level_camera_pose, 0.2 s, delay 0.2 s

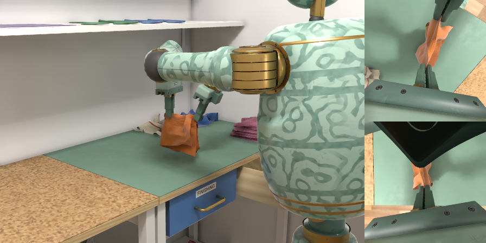R 54 347 1454, -35 92 20, 49 0 87, 2. L -44 348 1511, 0 100 0, -49 0 -87, 4. Base. Camera 1312, 0 24 97, 100 0 0
R514587613465592520549500587002 L489587628500600500451500413004 B500500500

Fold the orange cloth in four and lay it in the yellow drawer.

R514585614465592518548501588000 L489586628500600500452500412006
